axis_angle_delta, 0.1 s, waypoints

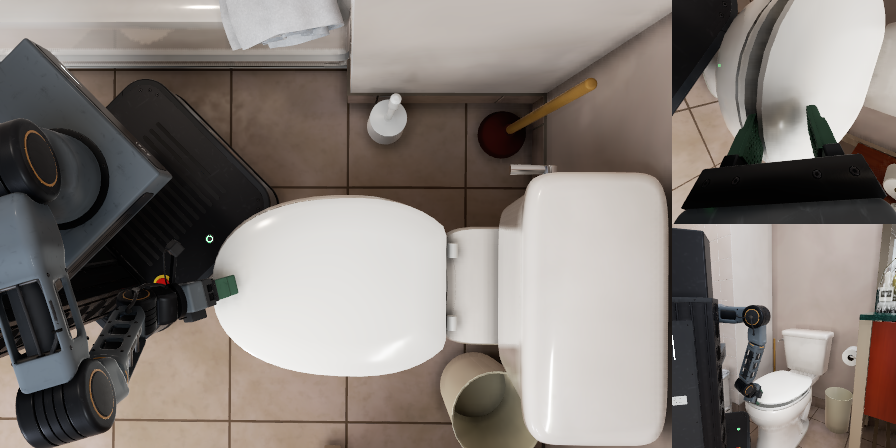R 60 -278 452, 61 -35 -71, 60 -38 70, 53. Camera 333 -364 1730, -2 1 -100, 71 -70 -2

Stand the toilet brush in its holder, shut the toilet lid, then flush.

position: -1.1 0.6 -0.2; rotation: 0.19 0.97 -0.14 0.2; gripper: 5.2
